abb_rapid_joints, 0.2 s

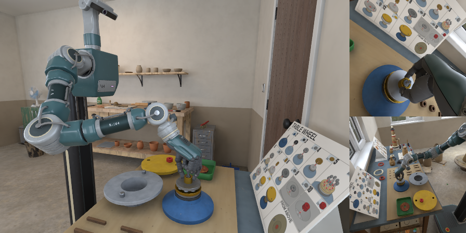R joints 26 37 -27 97 28 -70 29, 591 -225 117, -1 1 -100, 100 -2 -1, 12, tips 15 27 124, 16 63 125, 7 45 63, -10 43 56, -22 42 51. Torso joints 798. Base. Camera 701 -738 400, -29 94 -17, 95 30 1
MoveAbsJ [26.2,37.3,-27.5,96.6,28.0,-70.2,28.6], vmax, fine, tool0;
g_MoveTo 11.6;
Set_thumb [15.3,27.2,124.3];
Set_index [15.6,63.0,125.5];
Set_middle [6.8,44.6,62.8];
Set_ring [-10.3,42.9,56.3];
Set_little [-21.9,41.7,51.1];
Set_torso [797.6];
Set_base [0.0,0.0,0.0];

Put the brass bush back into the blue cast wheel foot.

MoveAbsJ [25.9,37.2,-27.6,96.2,27.7,-69.7,28.6], vmax, fine, tool0;
g_MoveTo 0.0;
Set_thumb [16.5,45.5,119.2];
Set_index [18.5,45.5,119.6];
Set_middle [6.8,44.6,62.7];
Set_ring [-10.7,42.4,55.8];
Set_little [-21.3,41.1,51.2];
Set_base [0.0,-0.1,0.0];
